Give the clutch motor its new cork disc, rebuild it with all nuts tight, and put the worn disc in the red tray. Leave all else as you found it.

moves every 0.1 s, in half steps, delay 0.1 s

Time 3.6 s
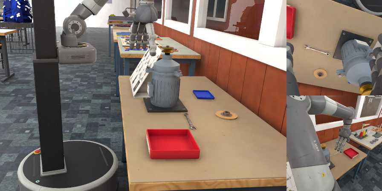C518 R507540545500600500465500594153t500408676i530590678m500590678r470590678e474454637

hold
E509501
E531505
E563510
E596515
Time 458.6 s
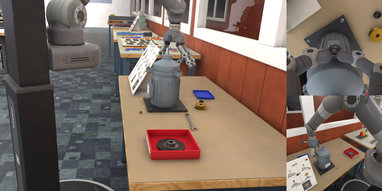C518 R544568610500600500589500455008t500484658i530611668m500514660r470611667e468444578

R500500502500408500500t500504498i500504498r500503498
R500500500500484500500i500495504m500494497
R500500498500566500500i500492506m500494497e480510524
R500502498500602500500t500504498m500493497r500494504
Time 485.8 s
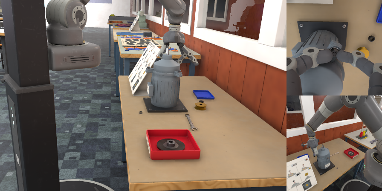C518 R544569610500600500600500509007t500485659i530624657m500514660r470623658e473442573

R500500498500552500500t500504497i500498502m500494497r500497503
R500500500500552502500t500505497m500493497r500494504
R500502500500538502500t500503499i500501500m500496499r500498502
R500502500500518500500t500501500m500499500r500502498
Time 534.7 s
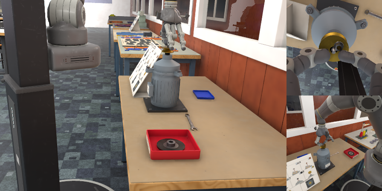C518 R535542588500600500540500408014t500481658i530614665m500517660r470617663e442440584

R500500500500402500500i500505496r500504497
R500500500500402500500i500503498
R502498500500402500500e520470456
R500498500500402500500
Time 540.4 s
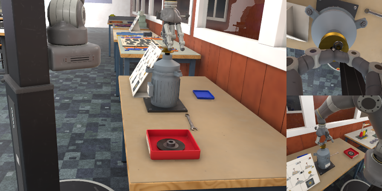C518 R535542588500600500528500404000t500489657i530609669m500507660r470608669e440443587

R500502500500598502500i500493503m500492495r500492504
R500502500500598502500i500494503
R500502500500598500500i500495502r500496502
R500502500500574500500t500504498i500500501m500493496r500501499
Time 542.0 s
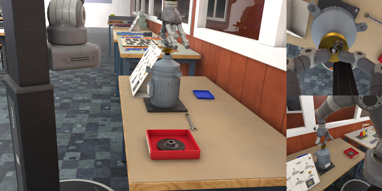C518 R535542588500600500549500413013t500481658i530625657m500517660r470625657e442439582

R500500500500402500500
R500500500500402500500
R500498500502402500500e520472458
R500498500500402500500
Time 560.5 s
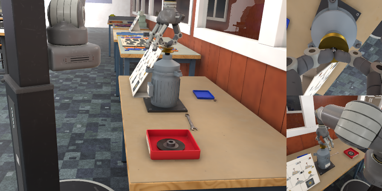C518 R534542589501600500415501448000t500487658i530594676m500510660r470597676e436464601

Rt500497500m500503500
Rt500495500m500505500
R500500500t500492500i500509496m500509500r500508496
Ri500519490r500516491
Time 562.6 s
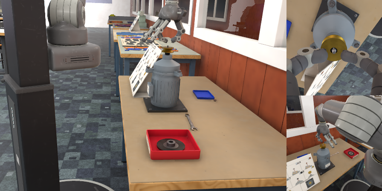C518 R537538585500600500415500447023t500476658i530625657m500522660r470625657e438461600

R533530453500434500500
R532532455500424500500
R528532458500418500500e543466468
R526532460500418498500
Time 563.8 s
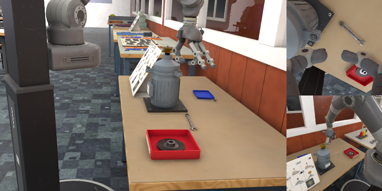C518 R554558559499600500565500424024t500475658i530625657m500523661r470625657e470442575

R521546468500420498500e548500464
R519550470500422500500e550504465
R517560471500428500500e551512467
R516570475502438498500e551522475
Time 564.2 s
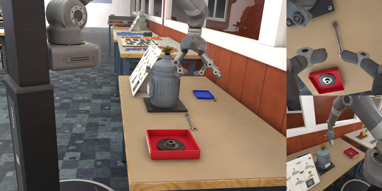C518 R560571552499600500599501483024t500475658i530625657m500523661r470625657e481442567

R514582479500464498500e551536487
R510592483500488500500e552548499
R507596491
R502592496500502498500
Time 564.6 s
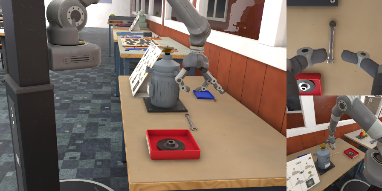C518 R562587548499600500600501507024t500475658i530625657m500523661r470625657e493450564

R498578500
R498558500
R500530500
R500510500
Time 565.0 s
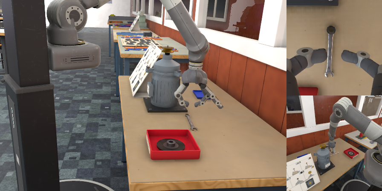C518 R563605547499600500600501506024t500475658i530624657m500523661r470625657e501460565

hold
hold
R497516492
R494534483
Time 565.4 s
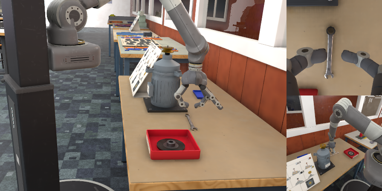C518 R563606547500600500600500506024t500475658i530625657m500523661r470625657e502461565

R492544479
R494544479500502500500
R495536487
R496526496
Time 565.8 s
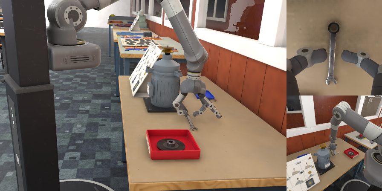C518 R561615543500600500600500505024t500475658i530625657m500523661r470625657e506466562

R500518500
R500514500
R500508498
hold
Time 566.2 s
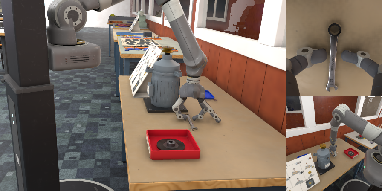C518 R561620543500600500600500505024t500475658i530624657m500523660r470625657e508469562

hold
Rt500505500m500496500
Rt500506500m500495500
Rm500495500
Rt500504500m500495500
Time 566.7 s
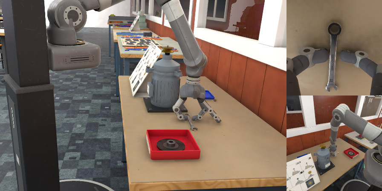C518 R561620543500600500600500505017t500479658i530625657m500519660r470625657e508469562

Rt500503500m500495500
Rt500503500m500495500
Rt500503500m500495500
Rt500504500m500495500
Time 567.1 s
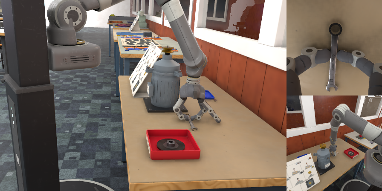C518 R561620543500600500600500505008t500482658i530625657m500514660r470625657e508469562

Rt500500499m500498499
Rt500502498i500498502m500496497r500497502
Ri500495504r500494505
Rt500503498i500494505m500495497r500493506
Ri500494505m500495498r500492506
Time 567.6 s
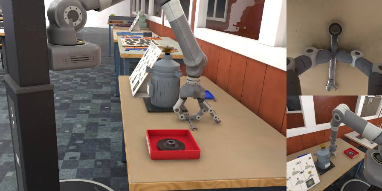C518 R561619543500600500600500505006t500483658i530621660m500512659r470621660e508469562

Ri500493505r500492506
Ri500493505r500493505
Rr500492506
R498496500t500503499i500493505r500492505
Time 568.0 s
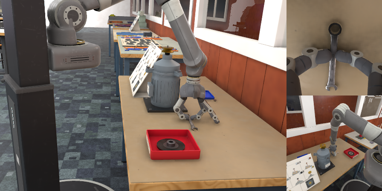C518 R561619543501600500600499505005t500483658i530617664m500512660r470616664e508469561

R498488500
R498474500i500494504
R498460500e481476506
R500438500i500496502r500498502e471462507
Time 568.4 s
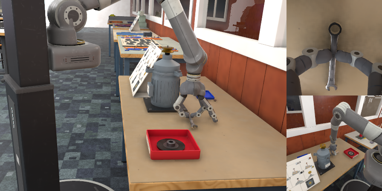C518 R561615543500600500600500505005t500484658i530610668m500512660r470609669e507466562

R502420500t500504498i500495503m500494497r500495503e463450505
R504406504t500505498i500493504m500493497r500493504e457444504
R509402511i500492504r500492504e455446506
R518404526t500505497i500493504m500492496r500492504e457458508
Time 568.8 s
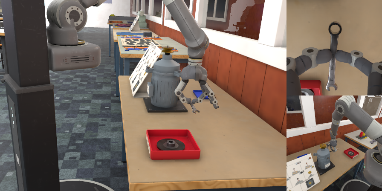C518 R562597543500600500600500505005t500484658i530604672m500512660r470603672e499456562

R524408538i500494503r500494503e463470511
R531416549e468482515
R537426560i500496502r500497502e478492518
R538434570e484500519
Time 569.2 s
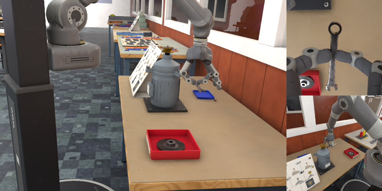C518 R566579551500600500600500505005t500484658i530597675m500512660r470597675e491448564

R535440576e486504519
R528446581e488508521
R520448586e488508523
R508450589e482504522
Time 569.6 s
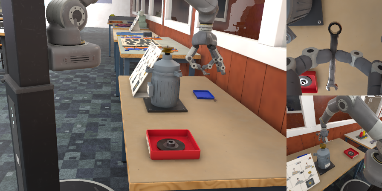C518 R574564570500600500600500505005t500484658i530595676m500512660r470595676e487448569

R494450588e476500522
R478448584e466492519
R464446579e460484516
R451448572e453476514
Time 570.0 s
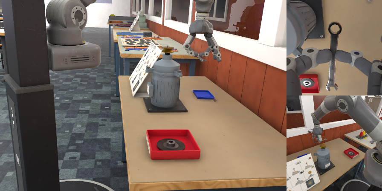C518 R572552589500600500600500505005t500484658i530595676m500512660r470595676e482448574

R441450567e445472511
R430454558e439468504
R423456551e438466500
R419460545e436466496
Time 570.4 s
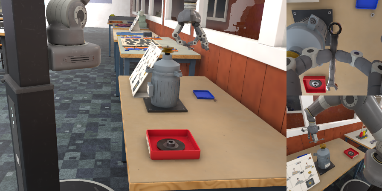C518 R558541603500600500600500505005t500484658i530595676m500512660r470595676e470442576

R422464539
R433472530
R448478519
R473488509
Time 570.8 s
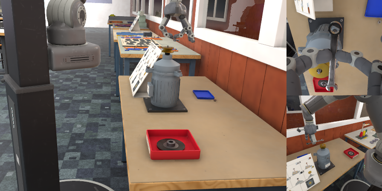C518 R542534611501600500600499505005t500484658i530595676m500512660r470595676e456435574

R492496501
hold
hold
R500500502
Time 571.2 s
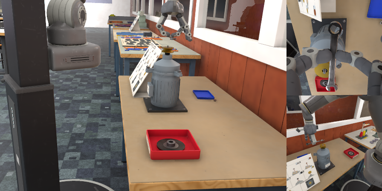C518 R539533612500600500600500505005t500484658i530595676m500512660r470595676e454433573

hold
R501500490
R501502470
R503506452
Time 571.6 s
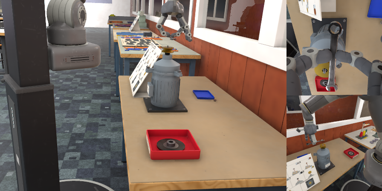C518 R539533611500600500600500505005t500484658i530595676m500512660r470595676e454433573

R503510446500498500500
R502516454
R501526468
R500530484
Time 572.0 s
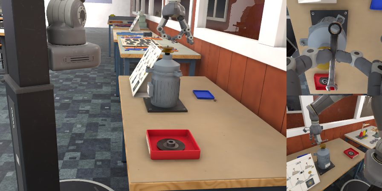C518 R540536601500600500600500506005t500484658i530595676m500512660r470595676e454430568

R501526494
R500518498
R500514500
R500510500t500502499m500496498
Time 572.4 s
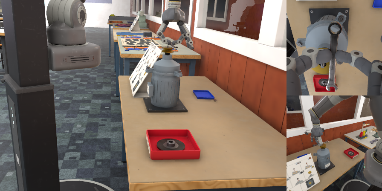C518 R540542598500600500600500506005t500484658i530595676m500512660r470595676e455431569

Rt500501500m500499500
Rt500498500m500502500
Rt500497500m500503500
Rt500495500m500505500
